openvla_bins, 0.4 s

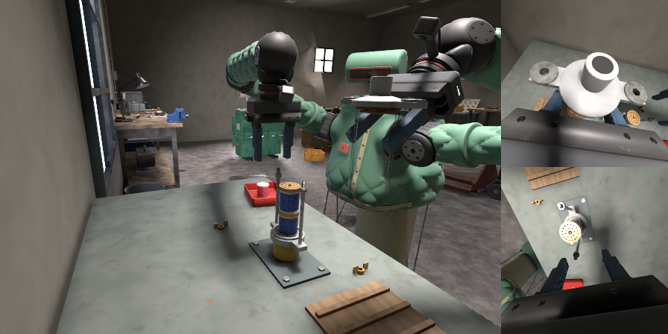R 50 -29 618, -1 96 27, -91 10 -39, 63. L 177 -44 400, -72 67 -14, -41 -25 88, 58. Camera 391, 1 -96 -27

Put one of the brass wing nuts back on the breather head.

70 122 174 128 128 128 147 93 110 190 128 128 128 120
